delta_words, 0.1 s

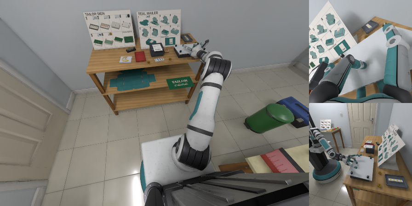R 347 497 963, -18 19 96, 3 98 -19, 32, tips 0 13 129, 86 -28 146, 15 26 156, -12 26 156, -85 -28 147. Base. Head -11 55. Camera 1364, 0 82 57, 100 0 0

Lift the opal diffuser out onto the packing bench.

R up 2 near 2 tipaway 3 tipleft 1 close 15t500507492i500500500m499493499r501495499l500500499 B500500500
